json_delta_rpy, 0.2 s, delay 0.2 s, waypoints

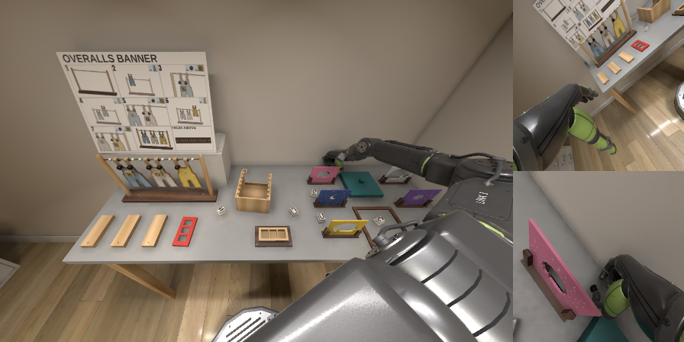R 425 -622 12, 0 0 -100, 99 -11 0, 13, tips 17 26 107, 17 67 108, 6 43 74, -10 40 66, -21 39 60. L 327 482 240, 0 -1 -100, -81 58 -1, 96, tips 15 12 123, 21 -106 124, 4 -106 125, -13 -107 122, -28 -104 102. Base. Head -30 44. Camera 92 -41 563, 63 -36 -69, -49 -87 0

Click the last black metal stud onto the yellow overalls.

{"right": {"position": {"x": -0.9, "y": 1.2, "z": -10.7}, "thumb": {"thumb_x": -0.1, "thumb_y": -0.1, "thumb_z": 0.0}, "index": {"index_x": 0.0, "index_y": -0.1, "index_z": -0.1}, "middle": {"middle_x": 0.0, "middle_y": 0.2, "middle_z": -0.6}, "ring": {"ring_x": 0.0, "ring_y": 0.0, "ring_z": -0.2}, "little": {"little_x": 0.7, "little_y": 0.1, "little_z": -0.5}}, "left": {"position": {"x": -0.4, "y": 0.2, "z": 0.1}, "rotation": {"roll": -0.1, "pitch": 0.0, "yaw": 0.0}}, "base": {"forward": 0.0, "left": 0.3, "turn_left": 0.0}, "head": {"pan": 0.5, "tilt": -0.4}}
